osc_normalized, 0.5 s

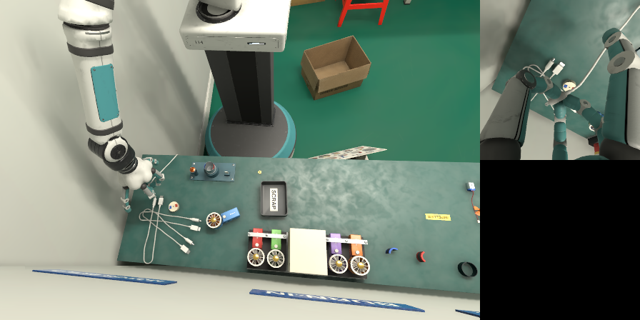R 605 -178 911, 14 0 -99, 18 98 2, 8, tips 0 -12 133, 89 -29 145, 7 10 133, -7 10 132, -90 -29 145. Base. Camera 775 255 1681, -36 -18 -92, -16 98 -13

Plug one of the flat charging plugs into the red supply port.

[0.457, 0.085, -0.473, -0.009, 0.046, 0.018, 1.00, 0.000, 0.000, 0.000, 0.000, 0.000, 0.000, 0.000, 0.000, 0.000, 0.000, 0.000, 0.000, 0.000, 0.000, 0.000, 0.000, 0.000, 0.000]
